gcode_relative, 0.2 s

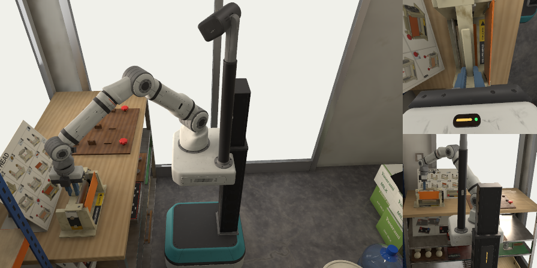R 538 395 160, 0 0 -100, -100 -2 0, 16. Base. Camera 84 1231 1099, -4 -78 -62, -100 4 1

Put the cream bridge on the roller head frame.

G91 G1 X-0.4 Y0.3 Z-4.4 A0.0 B0.0 C0.0 S0.0
